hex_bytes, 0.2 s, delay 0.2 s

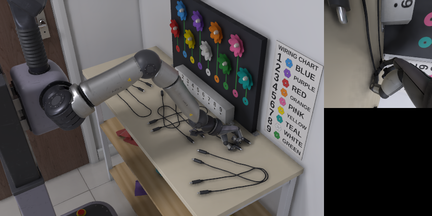R 222 1011 1035, 44 77 -45, 76 -6 64, 1, tips 14 28 89, 18 48 91, 5 36 58, -9 34 52. Base. Camera 1013, -3 62 79, 100 6 0

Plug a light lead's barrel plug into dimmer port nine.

800800800800800800FFF80080080080080080080080080080080D7EF800800800
